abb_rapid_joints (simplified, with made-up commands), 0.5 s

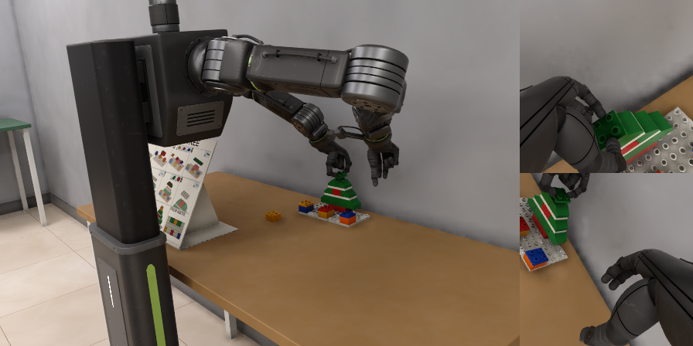R joints 70 79 -94 124 52 -39 34, 443 -274 163, 1 -1 -100, 90 43 0, 56, tips 13 5 104, 20 73 105, 5 73 105, -9 34 55, -19 34 49. L joints 82 8 -112 88 45 -63 104, 522 -65 113, -6 -12 -99, -100 -5 7, 17, tips 14 -19 91, 14 -58 91, 5 -38 53, -9 -36 47, -18 -35 43. Torso joints 768. Base. Camera -491 -1044 506, 58 78 -25, 79 -61 -8
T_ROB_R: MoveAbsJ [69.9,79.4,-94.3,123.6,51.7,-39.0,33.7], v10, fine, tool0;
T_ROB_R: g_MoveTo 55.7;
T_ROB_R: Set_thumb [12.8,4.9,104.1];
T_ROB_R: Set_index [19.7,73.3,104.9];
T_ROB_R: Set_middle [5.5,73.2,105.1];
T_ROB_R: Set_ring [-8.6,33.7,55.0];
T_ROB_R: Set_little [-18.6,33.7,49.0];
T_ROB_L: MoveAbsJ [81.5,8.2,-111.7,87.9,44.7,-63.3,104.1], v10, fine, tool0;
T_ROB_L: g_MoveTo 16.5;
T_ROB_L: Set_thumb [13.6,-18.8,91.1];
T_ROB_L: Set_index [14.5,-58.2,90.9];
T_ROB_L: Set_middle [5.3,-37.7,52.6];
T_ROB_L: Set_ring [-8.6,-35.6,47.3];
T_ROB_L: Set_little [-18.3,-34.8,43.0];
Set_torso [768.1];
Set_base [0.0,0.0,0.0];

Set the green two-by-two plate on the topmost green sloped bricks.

T_ROB_R: g_MoveTo 55.4;
T_ROB_R: Set_thumb [12.9,5.0,104.1];
T_ROB_R: Set_index [19.7,73.5,105.0];
T_ROB_R: Set_middle [5.5,73.3,105.2];
T_ROB_R: Set_ring [-8.6,33.7,54.4];
T_ROB_R: Set_little [-18.4,33.7,49.1];
T_ROB_L: MoveAbsJ [80.0,10.5,-110.9,87.5,44.0,-59.4,104.0], v20, fine, tool0;
T_ROB_L: g_MoveTo 1.6;
T_ROB_L: Set_thumb [14.7,-29.9,86.7];
T_ROB_L: Set_index [16.3,-46.9,86.1];
T_ROB_L: Set_middle [5.3,-37.2,53.2];
T_ROB_L: Set_ring [-8.9,-35.4,47.1];
T_ROB_L: Set_little [-17.9,-34.8,42.9];
